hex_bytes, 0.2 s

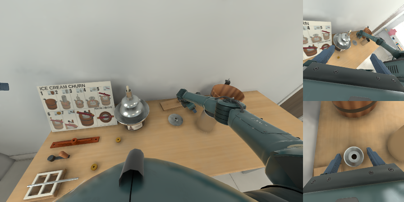R 317 588 538, 57 80 19, 31 0 -95, 79. L -369 141 192, 70 46 55, 72 -38 -58, 110. Base. Head -8 44. Camera 1414, 0 69 72, 100 0 0

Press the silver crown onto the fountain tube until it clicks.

7F2803832800800800492800800800800800800000800800800800800
